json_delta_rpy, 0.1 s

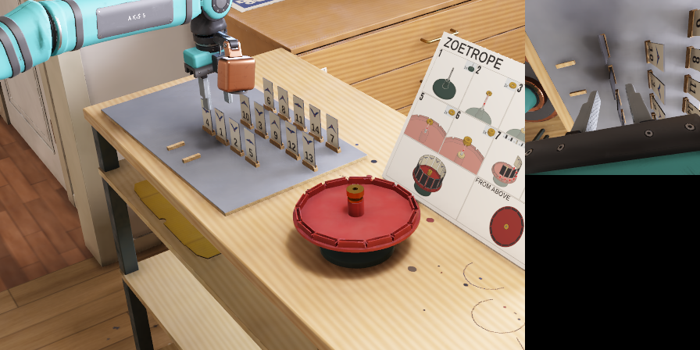R 674 252 108, 0 0 -100, 99 17 0, 39. Camera 178 -1332 888, 30 81 -51, 92 -39 -8

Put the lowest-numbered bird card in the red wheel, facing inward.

{"arm": {"position": {"x": -0.1, "y": -0.4, "z": -3.7}}}
